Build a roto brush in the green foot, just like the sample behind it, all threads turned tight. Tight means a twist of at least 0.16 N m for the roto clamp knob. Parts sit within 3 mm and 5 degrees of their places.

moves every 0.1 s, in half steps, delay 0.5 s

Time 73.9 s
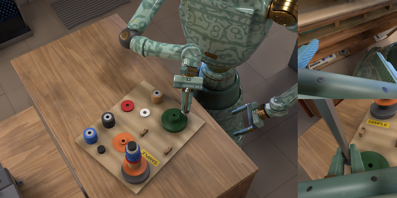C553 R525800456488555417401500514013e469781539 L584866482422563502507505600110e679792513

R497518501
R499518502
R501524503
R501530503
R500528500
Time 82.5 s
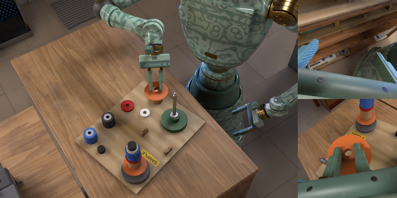C553 R500775462503562422400500496025e447755552 L584866482422563502507505600110e679792513

R508518502
R499520502
R499522502
R500524500
R500528500
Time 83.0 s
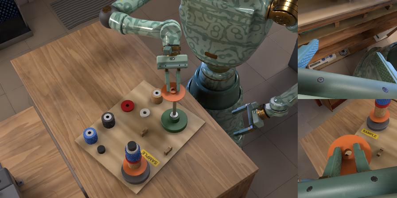C553 R515777461503562421400500496025e454756542 L584866482422563502507505600110e679792513

R500540500
R499556502
R499568502
R501572503
R501576503
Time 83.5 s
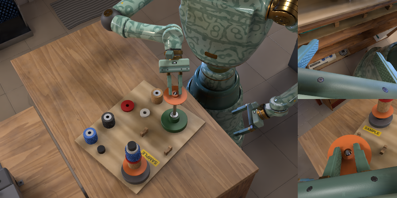C553 R515783461503562421400500496025e454761543 L584866482422563502507505600110e679792513

R500572500
R500562500
R501546503
R501530503
R500518500
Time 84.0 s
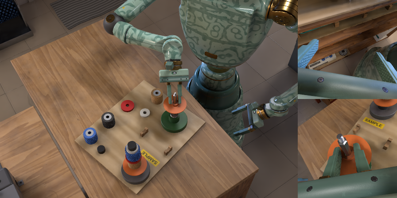C553 R515800461503562421400500496025e456771547 L584866482422563502507505600110e679792513

R500510500
hold
R501508503502500501500
L500500500
hold
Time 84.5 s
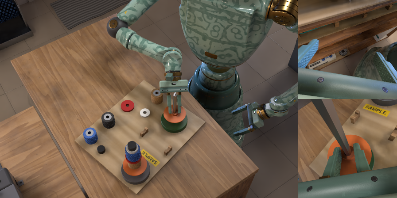C553 R515813461503562421400500496025e457776549 L584866482422563502507505600110e679792513

R500500500500500500500
hold
hold
hold
hold
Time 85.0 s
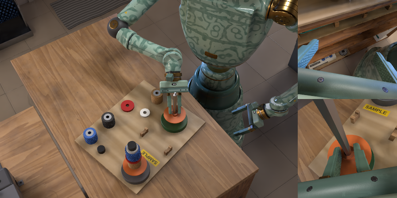C553 R515813461502561420400499496025e458777550 L584866482422563502507505600110e679792513

hold
hold
hold
R500500500500500500540
R500500500500500500540
R500500500500500500540
R500498500500500500515
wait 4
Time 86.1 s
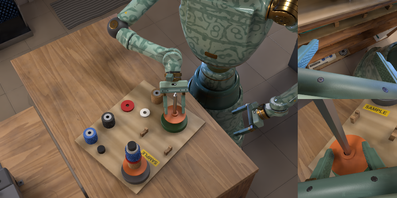C553 R515813461502561421400499496065e458777550 L584866482422563502507505600110e679792513

hold
R501496512502500501500
R499494526503500499500
R489490546503500499500
R478488560504498500500
R463492569506498501500
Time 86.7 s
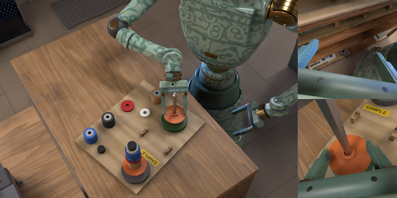C553 R515813461502561421400499496072e457777550 L584866482422563502507505600110e679792513

R450500572509496500500
R447506570509496500500
R450506563507496499500
R458506551507498499500
R469504536504498500500
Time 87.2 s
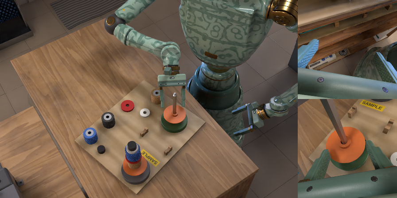C553 R512811472503563422400499496072e451774559 L584866482422563502507505600110e679792513

R483502523504498500500
hold
hold
R501502498
R501516494
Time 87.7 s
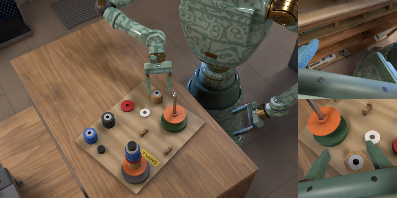C553 R499812488505568427400500493072e443766578 L584866482422563502507505600110e679792513

R502530492
R503538495
R504540497
R503534499
R499528502
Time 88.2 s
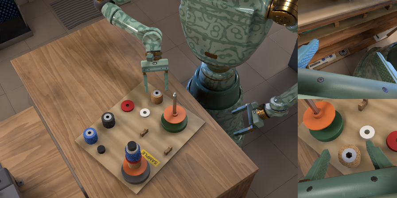C553 R498812490506569428400500492072e443766578 L584866482422563502507505600110e679792513

R499516502
hold
hold
hold
R500500500
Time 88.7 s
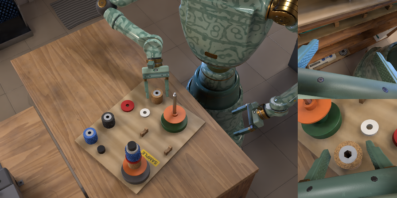C553 R498822488506569428400500492072e445771578 L584866482422563502507505600110e679792513

R500500500500500500460
R500500500500500500460
R500498500500500500460
R500498500500500500490
R500498500500500500490
R502500501500500500490
R502488501
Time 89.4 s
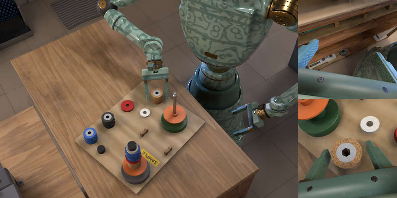C553 R498824489506569428400500492049e445771578 L584866482422563502507505600110e679792513

R502466501
R505440494500496500500
R515420487500490500500
R525406481500486500500
R532400475500482500500
R533398473500478500500
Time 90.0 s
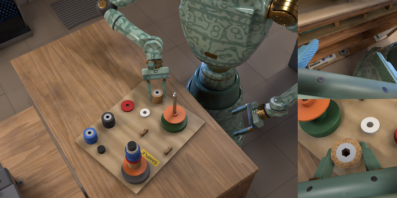C553 R498820489506569428400500492049e444769578 L584866482422563502507505600110e679792513

R534398474500478500500
R533402473500480500500
R532408475500482500500
R527420480500484500500
R519442487500488500500
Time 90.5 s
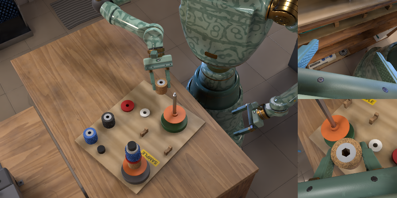C553 R505796483516569429402500478049e442757569 L584866482422563502507505600110e679792513

R512464493499492497500
R504484497
R500496500500500500500
hold
hold
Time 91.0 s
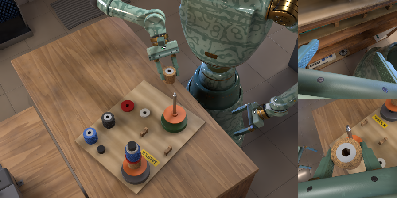C553 R513774478527569433407499463049e442743560 L584866482422563502507505600110e679792513

R505500480
R509502458
R512504442
R512504437498502499500
R511504445
